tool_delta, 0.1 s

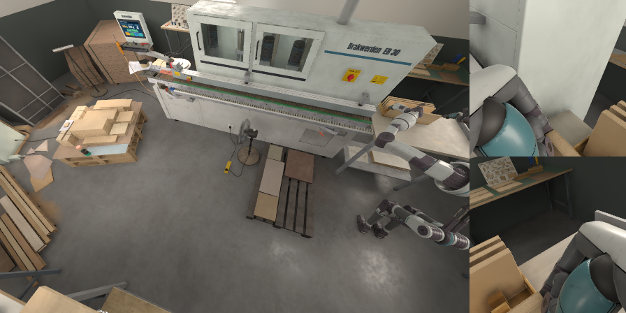R 2171 1117 1226, -28 75 60, 92 2 40, 0, tips 30 55 100, 25 63 155, 9 55 93. L 1734 1121 1356, 39 71 59, 76 11 -64, 0, tips 29 -55 100, 24 -72 157, 9 -55 93. Base. Camera 2154, 1 84 54, 100 -1 0

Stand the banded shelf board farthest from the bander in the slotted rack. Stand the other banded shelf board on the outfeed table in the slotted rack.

R510483507503501498500t500499500i507465482 L509518503497502502500t500500500i510545479 B500500500
